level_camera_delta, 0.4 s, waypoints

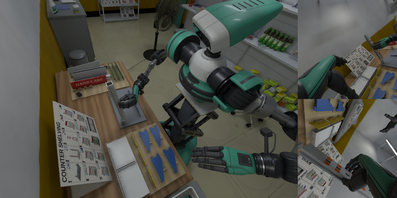R -105 606 484, -88 10 -46, 47 -1 -89, 20, tips 14 29 124, 20 64 125, 4 64 126, -12 65 122, -28 61 109. L 249 485 168, -49 85 21, 86 51 -5, 96, tips 15 12 123, 21 -106 124, 4 -106 125, -13 -107 122, -28 -104 102. Base. Camera 1582, 7 75 66, 100 -9 0

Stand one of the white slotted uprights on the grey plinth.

R519510502496507511485t501534485i500481493m500490496r500494499l500500500 L501500500 B500500500
